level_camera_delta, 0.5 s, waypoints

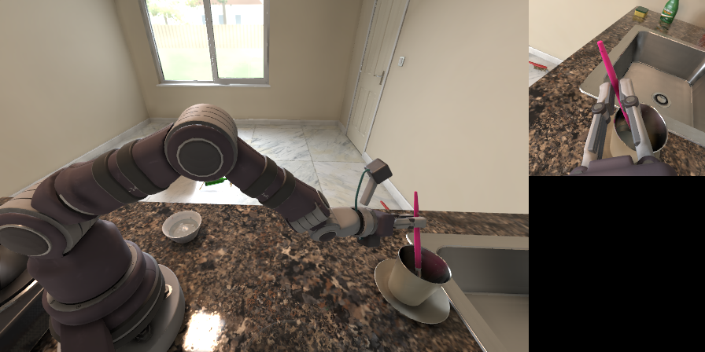R 255 255 256, 93 25 27, 35 -44 -83, 7. Camera 408, 0 54 84, 100 0 0

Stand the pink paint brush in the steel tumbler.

R501515497500500500537
